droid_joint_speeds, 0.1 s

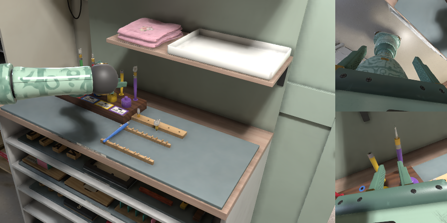R joints 96 70 -117 112 27 -94 -37, 555 -490 1000, 75 -61 -26, -63 -78 0, 30. L joints 132 13 -87 100 164 -116 128, 349 -2 1213, 0 0 -100, 0 -100 0, 110. Torso joints 325. Base. Camera -634 -789 1609, 85 7 -52, 11 -99 5

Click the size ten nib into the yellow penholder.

[0.04, -0.02, 0.22, -0.10, 0.92, -0.41, 0.04, 0.72, 0.00, 0.00, 0.00, 0.00, 0.00, 0.00, 0.00, 0.00, 0.000, 0.000, 0.000, 0.00]
